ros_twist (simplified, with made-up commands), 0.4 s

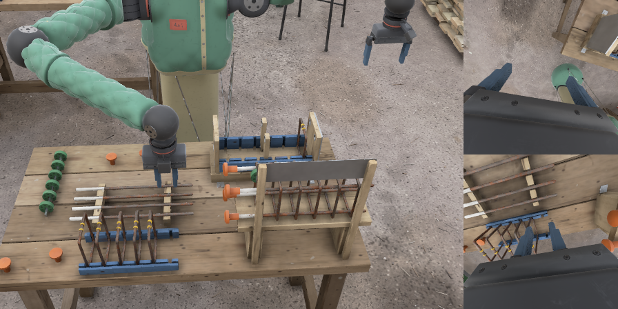R 902 -109 201, 0 0 -100, 5 100 0, 32. L 556 605 330, 0 0 -100, 0 -100 0, 110. Base. Camera 1837 -66 1154, -73 10 -68, 13 99 2

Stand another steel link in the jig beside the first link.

right_twist: {linear: {x: 0.144, y: -0.110, z: -0.055}, angular: {x: 0.00, y: 0.00, z: 0.00}}
right_gripper: {position: 0.032}
left_twist: {linear: {x: 0.000, y: 0.000, z: 0.000}, angular: {x: 0.00, y: 0.00, z: 0.00}}
left_gripper: {position: 0.110}
cmd_vel: {linear: {x: 0.000, y: 0.000}, angular: {z: 0.000}}
